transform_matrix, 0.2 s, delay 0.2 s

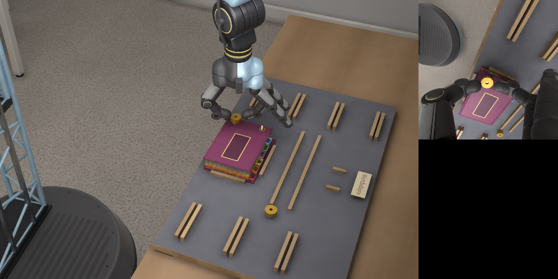R 612 95 74, 0 1 -100, 96 29 1, 24, tips 0 -25 158, 30 116 164, 0 22 160, -30 116 164. Camera 867 -978 1002, -21 71 -67, 96 28 -1
matrix: -0.292 0.956 0.004 0.612 0.956 0.292 0.011 0.095 0.009 0.007 -1.000 0.074; gripper: 0.024; thumb: 0.000 -0.025 0.158; index: 0.030 0.116 0.164; middle: 0.000 0.022 0.160; ring: -0.030 0.116 0.164

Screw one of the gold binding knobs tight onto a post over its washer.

matrix: -0.878 0.479 -0.002 0.610 0.479 0.878 0.008 0.096 0.006 0.006 -1.000 0.074; index: 0.030 0.123 0.159; middle: 0.000 0.023 0.160; ring: -0.030 0.125 0.158
